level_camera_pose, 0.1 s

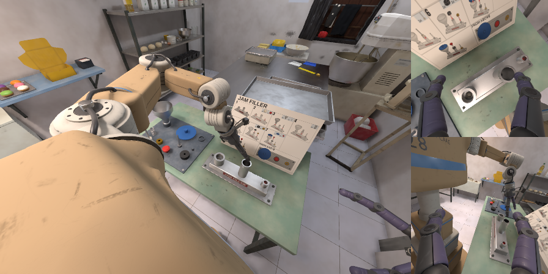R 308 342 58, -91 14 39, 36 -16 92, 126, tips 0 -74 146, 0 74 147. L 139 472 388, 43 88 21, 44 -1 -90, 126, tips 0 75 146, 0 -74 146. Base. Head 54 47. Camera 1438, 0 73 69, 100 0 0
R577585264409514539536484592126t500500500i500500500 L535618347543588521544499410126t500500500i500500500 B500500500 E500500

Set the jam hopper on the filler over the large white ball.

R577585264409514539536483592126 L523617357540588526554500416126t500499501
